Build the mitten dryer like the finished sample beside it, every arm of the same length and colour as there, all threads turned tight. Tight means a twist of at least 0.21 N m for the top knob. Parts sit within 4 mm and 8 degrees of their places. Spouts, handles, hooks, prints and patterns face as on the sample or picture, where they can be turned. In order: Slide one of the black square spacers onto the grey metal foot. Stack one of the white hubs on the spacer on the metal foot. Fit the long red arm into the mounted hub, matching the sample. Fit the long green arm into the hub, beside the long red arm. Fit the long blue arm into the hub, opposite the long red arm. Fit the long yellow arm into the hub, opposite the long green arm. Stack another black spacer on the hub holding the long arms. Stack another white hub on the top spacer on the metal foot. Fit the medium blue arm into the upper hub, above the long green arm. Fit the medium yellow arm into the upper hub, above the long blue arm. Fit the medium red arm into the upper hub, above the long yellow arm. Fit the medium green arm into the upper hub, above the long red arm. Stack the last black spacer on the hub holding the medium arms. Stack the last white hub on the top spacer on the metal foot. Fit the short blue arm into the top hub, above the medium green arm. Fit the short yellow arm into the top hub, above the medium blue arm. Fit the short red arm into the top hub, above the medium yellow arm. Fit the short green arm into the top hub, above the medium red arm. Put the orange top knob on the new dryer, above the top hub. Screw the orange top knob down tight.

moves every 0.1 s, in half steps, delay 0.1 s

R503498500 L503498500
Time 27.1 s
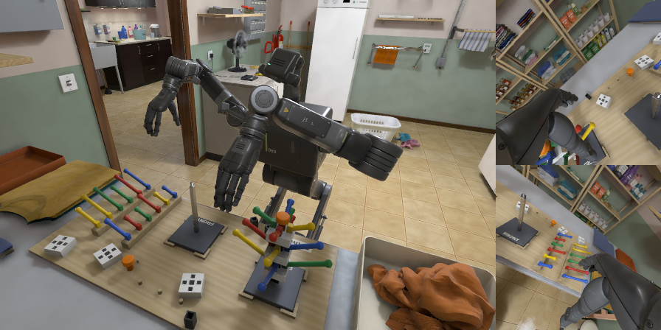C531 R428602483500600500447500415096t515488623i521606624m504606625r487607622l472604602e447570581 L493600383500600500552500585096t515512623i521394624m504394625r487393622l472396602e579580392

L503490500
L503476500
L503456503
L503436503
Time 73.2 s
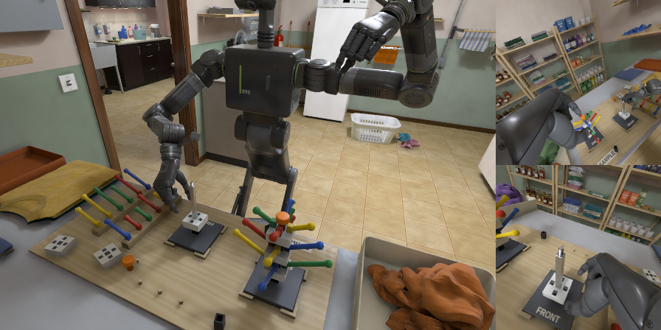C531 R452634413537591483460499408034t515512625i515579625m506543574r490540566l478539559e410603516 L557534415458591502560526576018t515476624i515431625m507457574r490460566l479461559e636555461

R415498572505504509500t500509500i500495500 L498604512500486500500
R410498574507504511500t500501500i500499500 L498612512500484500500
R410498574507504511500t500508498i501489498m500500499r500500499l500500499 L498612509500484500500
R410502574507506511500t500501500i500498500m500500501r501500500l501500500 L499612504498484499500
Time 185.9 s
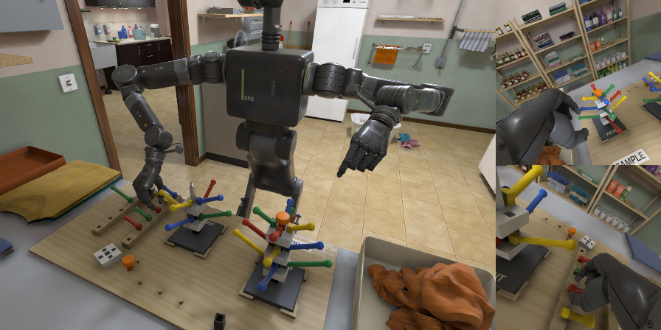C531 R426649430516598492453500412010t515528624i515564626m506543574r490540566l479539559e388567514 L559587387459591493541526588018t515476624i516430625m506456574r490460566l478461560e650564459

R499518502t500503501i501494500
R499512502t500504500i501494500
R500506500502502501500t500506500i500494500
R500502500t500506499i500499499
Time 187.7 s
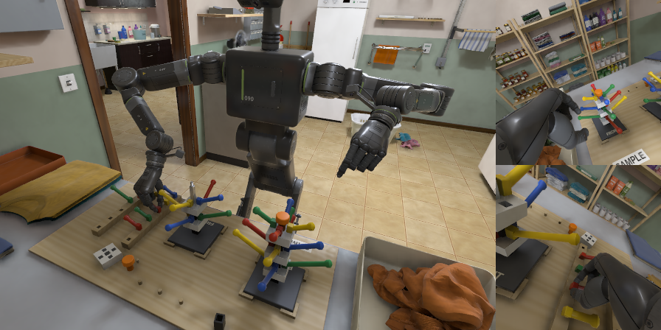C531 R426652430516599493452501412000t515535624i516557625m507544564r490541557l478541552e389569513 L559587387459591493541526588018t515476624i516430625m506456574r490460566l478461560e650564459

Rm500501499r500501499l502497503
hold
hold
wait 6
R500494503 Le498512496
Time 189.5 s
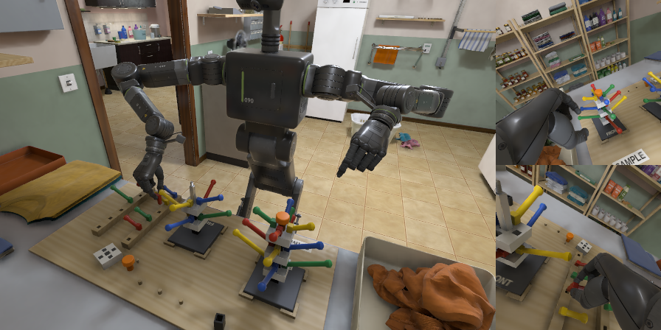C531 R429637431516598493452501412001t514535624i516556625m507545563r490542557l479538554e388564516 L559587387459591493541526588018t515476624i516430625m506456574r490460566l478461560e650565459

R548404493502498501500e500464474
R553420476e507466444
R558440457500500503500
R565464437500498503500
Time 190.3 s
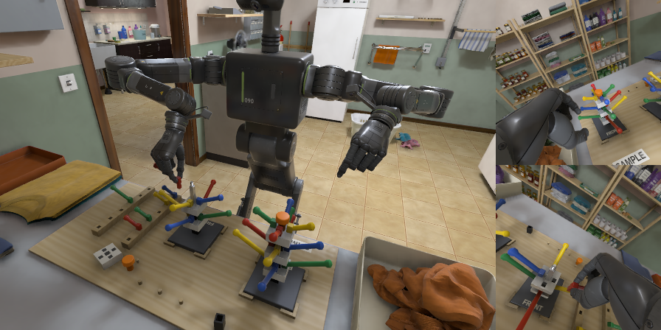C531 R451613415513599494453501412001t514535624i516556625m507545563r490542557l479538554e394554489 L559587387459591493541526588018t515476624i516430625m506456574r490460566l478461560e650566459

R524518481499500502500 Le498498499
R512514492
R507514498
R503500500
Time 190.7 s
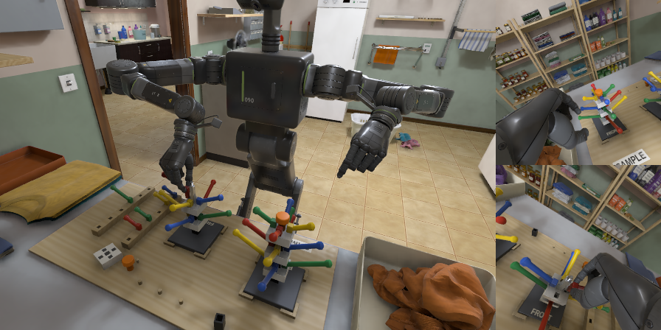C531 R457618410512599494453500412001t514535624i516556625m507545563r490542557l479538554e399556481 L559588387459591493541525588018t515476624i516430625m506456574r490460566l478461560e650565459

hold
hold
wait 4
R496498502
hold
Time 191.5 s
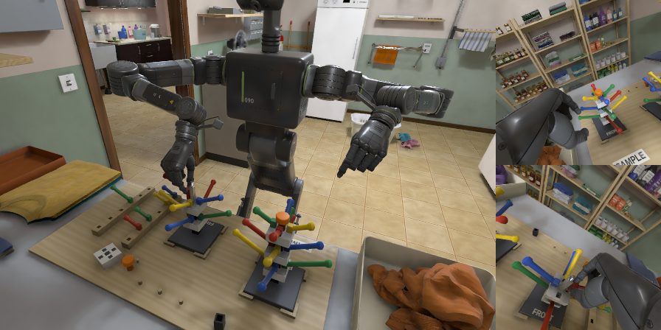C531 R458618410512599493453500412001t514535624i516556625m507545563r490542557l479538554e399557480 L559587387459591493541526588018t515476624i516430625m506456574r490460566l478461560e650565459

hold
hold
R497502500503504500500
R498506499504510501500
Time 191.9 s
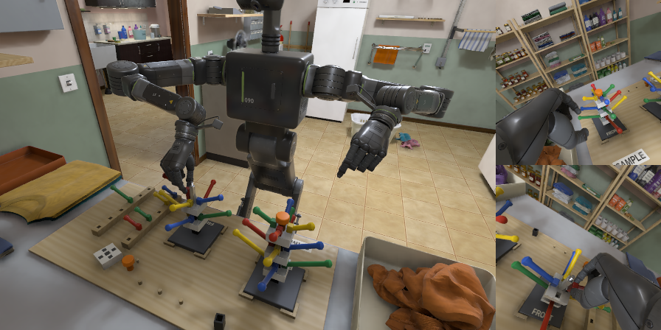C531 R458618410512599494453500412001t514535624i516556625m507545563r490542557l479538554e399557480 L559587387459591493541526588018t515476624i516430625m506456574r490460566l478461560e650565459

R498508499504510501500
R497506500
R497508503
R497510503
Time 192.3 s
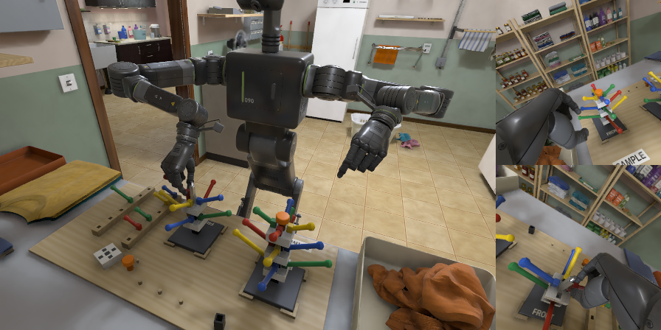C531 R458619409512599495449502414001t514535624i516556625m507545563r490542557l479538554e400557478 L559588387459591493541526588018t515476624i516430625m506456574r490460566l478461560e650565459

R499512502
R499512502
R499514502
R499514502
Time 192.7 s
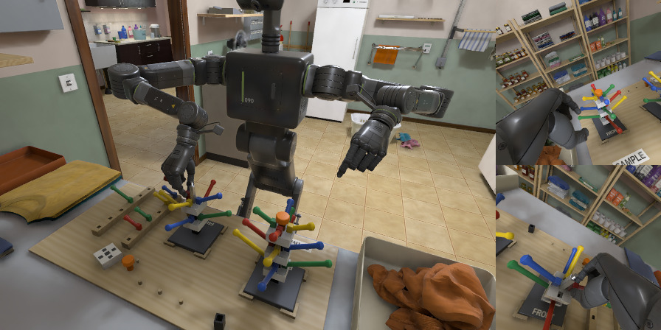C531 R458621410512599495449502414001t514535624i516556625m507545563r490542557l479538554e400558478 L559587387459591493541526588018t515476624i516430625m506456574r490460566l478461560e650565459

R497516500
R497516500e503502497
R499518502
R499516502
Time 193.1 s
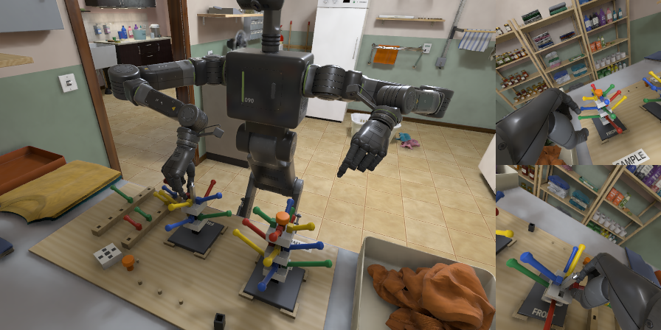C531 R458623410512599495449502414001t514535624i516556625m507545563r490542557l479538554e401559478 L559587387459591493541526588018t515476624i516430625m506456574r490460566l478461560e650565459

R499518502
R497518500
R499520502
R497500500500500500500
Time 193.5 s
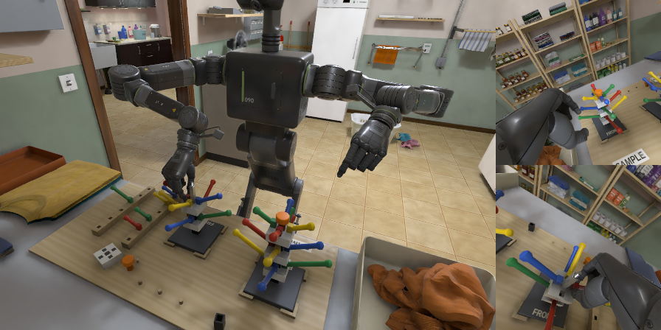C531 R457624409512599495449501414001t514535624i516556625m507545563r490542557l479538554e401560478 L559587387459591492541526588018t515476624i516430625m506456574r490460566l478461560e650565459

hold
hold
hold
hold
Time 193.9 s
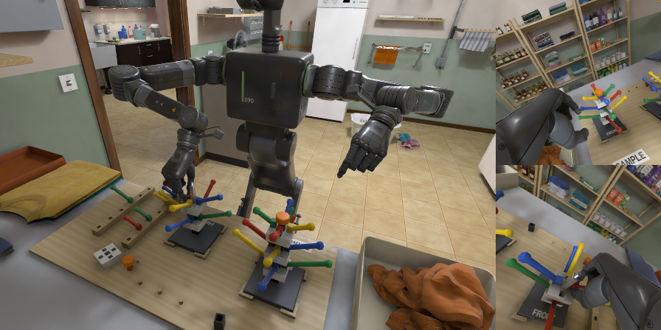C531 R457624409512599495449501414001t514535624i516557625m507545563r490542557l479538554e401560478 L559588387459591493541526588018t515476624i516430625m506456574r490460566l478461560e650565459

R499502502
hold
R499502502t505530486i506469483l500500501
R499500502t502512496i502487495l500500501
Rt500499500i500501500l501500500
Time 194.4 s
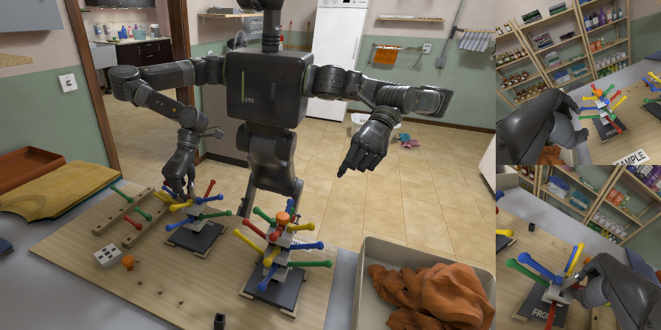C531 R458624409511599495449501414001t514535624i516557625m507545563r490542557l479538554e401560478 L559587387459591493541526588018t515476624i516430625m506456574r490460566l478461560e650565459

Rt500499500l501500500
Rt500499500i500502500
Rt500498500i500502500
Rt500496500i499505500m500500501r500500501
R496496502t501492500i499509499m500500504r500498503l500500502
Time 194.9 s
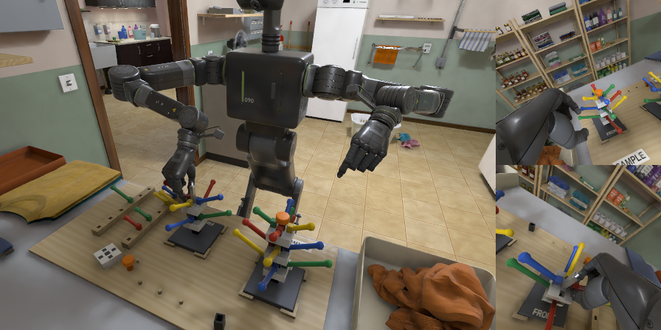C531 R458624410511599495449501414005t513532624i516560626m507545563r490542557l479538554e401560478 L559587387459591493541526588018t515476624i516430625m506456574r490460566l478461560e650565459

R496490502t501495500i499507500m500499504r500499506
R495478503m499499508l500501504
R491468505t501500500r500500503
R478454508m500501504r500500502l500501503
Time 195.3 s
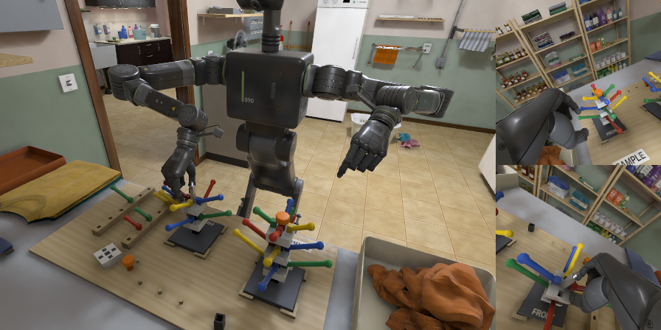C531 R457622410511599495449501414015t514526624i515568626m507544568r490541562l479538557e400559479 L559587387459591493541526588018t515476624i516430625m506456574r490460566l478461560e650565459

R464444509m500500502r500500502
R441442511m500500502e472464552 Le498500499
R423448514m500500502r500500502e467470569
R409468516m500500502e466480579
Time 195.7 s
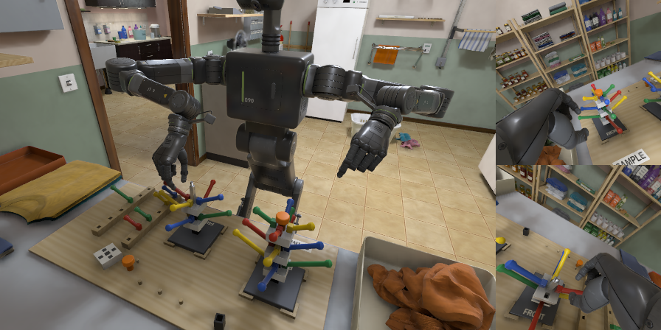C531 R450612411511599495449501414015t515526624i515568626m506543573r490541564l479539559e396553486 L559587387459591493541526588018t515476624i516430625m506456574r490460566l478461560e650565459

R402492515
R408528515r500500501
R423552512
R440574510
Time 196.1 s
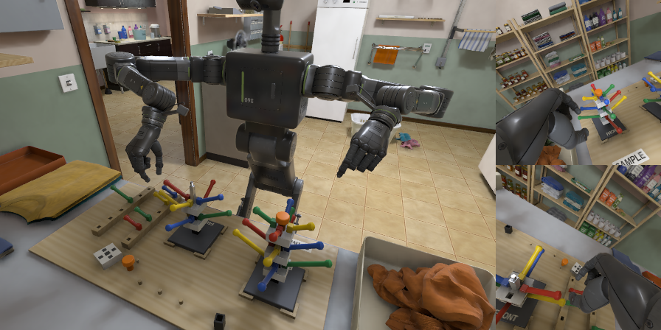C531 R432610414512599495449501414015t515526624i515568626m506543574r490540566l479539559e390552501 L559587387459591493541526588018t515476624i516430625m506456574r490460566l478461560e650565459

R456578506
R472564503
R483542502500500500500
R490520502e501502498
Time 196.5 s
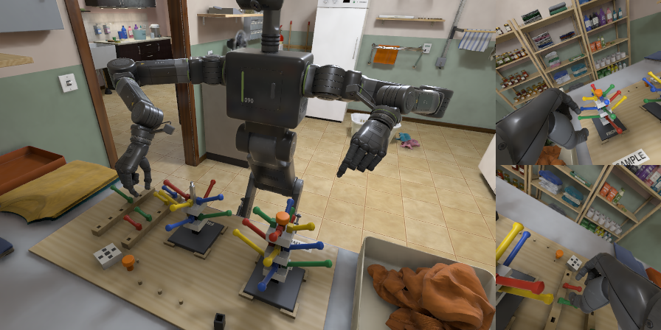C531 R422625415512599495449502414015t515526624i515568626m506543574r490540566l479539559e389559506 L559587387459591493541526588018t515476624i516430625m506456574r490460566l478461560e650565459

hold
R500498500
hold
hold
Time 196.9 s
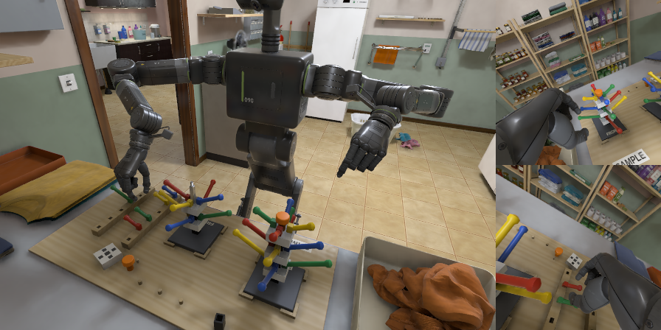C531 R421627416512599495449502414015t515526624i515568626m506543574r490540566l479539559e389559506 L559587387459591493541526588018t515476624i516430625m506456574r490460566l478461560e650565459

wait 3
R501498498
hold
R500500500
hold
hold
B497500500
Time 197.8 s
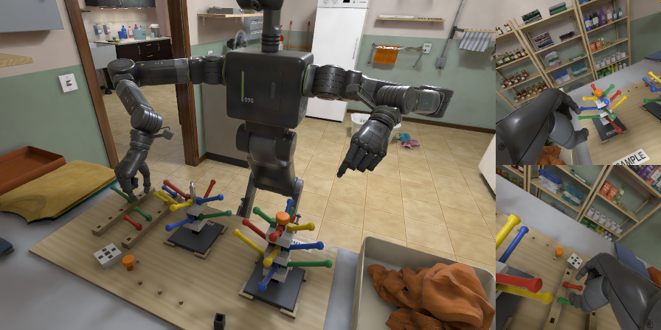C531 R421627416512599495449502414015t515526624i515568626m506543574r490540566l479539559e389559506 L559587387459591493541526588018t515476624i516430625m506456574r490460566l478461560e650565459

B487499500
B472498501
B460497502
B454497502
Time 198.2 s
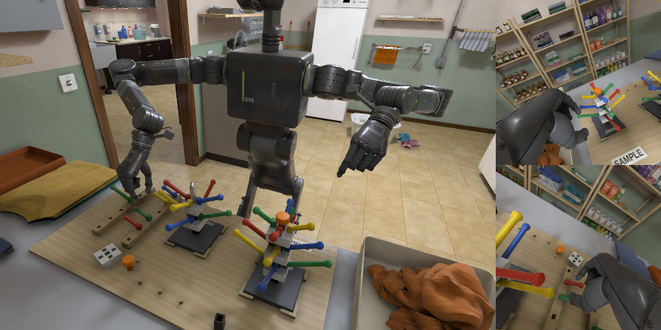C531 R423628419512599496449503414015t515526624i515568626m506543574r490540566l479539559e391559511 L560588390459591493541525588018t515476624i516430625m506456574r490460566l478461560e652565464

B456498502
B465498501
B481499501
hold
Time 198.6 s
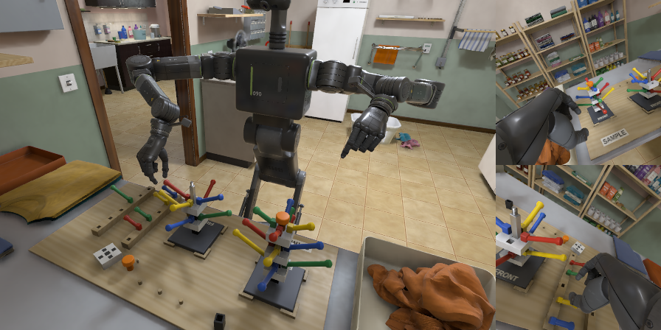C531 R431626439511599494449501414015t515526624i515568626m506543574r490540566l479539559e397559527 L569587411458591491540527588018t515476624i516430625m506456574r490460566l478461560e658565482

hold
hold
hold
hold
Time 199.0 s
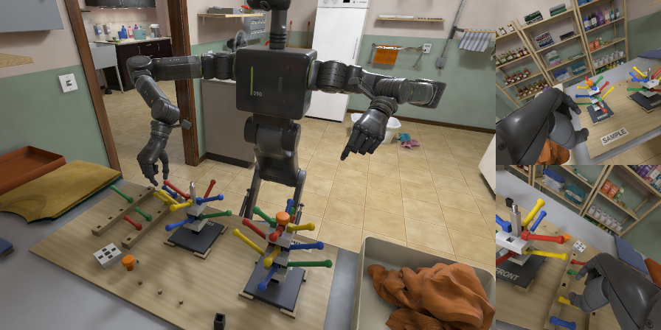C531 R430628436512599496449502414015t515526624i515568626m506543574r490540566l479539559e398560527 L568588408459591493540525588018t515476624i516430625m506456574r490460566l478461560e659565482

hold
hold
hold
hold
